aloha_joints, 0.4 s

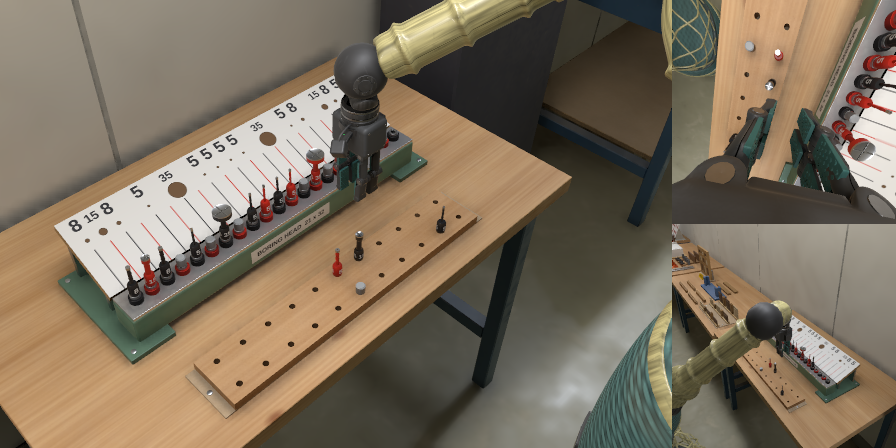R joints 146 35 28 108 -51 -62 -37, 702 -259 177, 1 0 -100, 97 -24 1, 30. Torso joints 523. Base. Camera 219 600 1043, 37 -61 -70, -85 -53 0
[2.541, 0.613, 0.497, 1.889, -0.896, -1.080, -0.651, 0.27, 0.523, 0.000, 0.000, 0.000]

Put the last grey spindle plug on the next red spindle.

[2.515, 0.526, 0.516, 2.035, -0.922, -0.935, -0.476, 0.27, 0.523, 0.000, 0.000, 0.000]
